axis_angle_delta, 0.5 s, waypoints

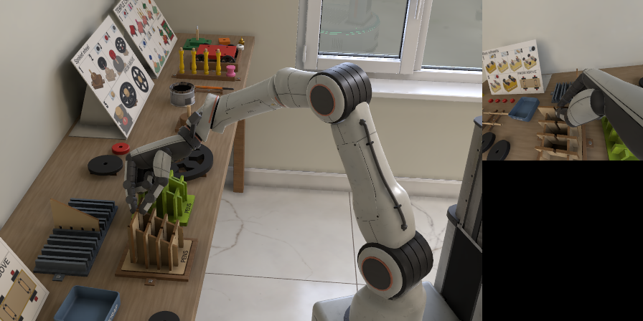R 526 -375 139, 34 64 -69, 88 -48 -1, 0, tips 21 56 176, 23 76 178, 9 64 89, -14 61 80, -31 59 72. Base. Camera 635 891 1023, -23 -82 -52, -96 26 1

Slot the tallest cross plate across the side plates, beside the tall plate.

position: 0.0 0.0 -1.3; gripper: 0.0; thumb: 0.7 3.1 -1.3; index: 0.6 -2.9 -1.4; middle: 0.0 0.0 0.0; ring: 0.0 0.0 0.0; little: 0.1 -0.1 0.0
base: 0.0 0.0 0.0
